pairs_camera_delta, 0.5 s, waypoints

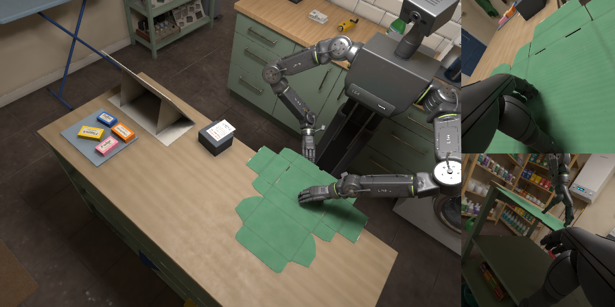R 395 28 1435, 5 90 44, -12 44 -89, 81, tips 13 -19 99, 18 94 101, 3 95 103, -11 95 100, -23 88 86. L 344 193 1233, -13 58 80, 97 23 -1, 81, tips 12 7 104, 18 -87 104, 4 -88 104, -11 -90 102, -24 -88 86. Base. Camera 1918, 12 -58 -81

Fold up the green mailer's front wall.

R: position x=-9 y=-3 z=-65 rotation rx=-1.3 ry=-1.8 rz=+0.3 grip=-1 thumb thumb_x=+0 thumb_y=+16 thumb_z=+5 index index_x=+0 index_y=-14 index_z=+6 middle middle_x=+0 middle_y=-10 middle_z=+4 ring ring_x=+0 ring_y=-4 ring_z=+2 little little_x=+0 little_y=+0 little_z=+0 | L: position x=+1 y=+6 z=+9 rotation rx=+0.0 ry=+2.0 rz=-1.6 grip=-1 thumb thumb_x=+1 thumb_y=-1 thumb_z=+0 index index_x=+0 index_y=+1 index_z=+1 middle middle_x=-1 middle_y=+1 middle_z=+2 little little_x=+0 little_y=+0 little_z=-1 | base forward=+0 left=+0 turn_left=+0.0
